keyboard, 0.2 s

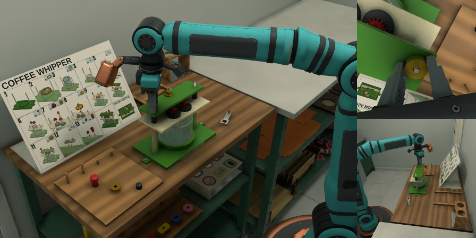R -74 654 998, 0 100 0, -10 0 -99, 29. Base. Camera 847, 0 58 82, 100 0 0

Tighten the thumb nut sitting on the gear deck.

> e23 x11
